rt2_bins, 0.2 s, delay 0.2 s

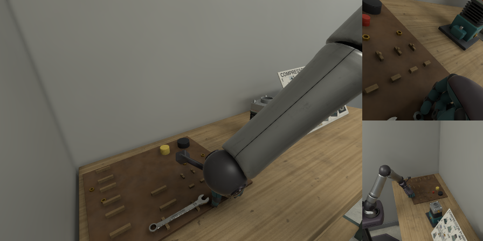R 474 186 5, 17 10 -98, 49 -87 0, 3, tips 18 33 106, 19 57 108, 7 44 71, -9 40 63, -21 39 57. Base. Camera 183 429 417, 82 -42 -40, -48 -87 -9

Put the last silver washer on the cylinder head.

0 127 128 133 128 128 128 255 128 126 129 128 128 128 128 128 126 127 129 127 128 128 127 128 128 128
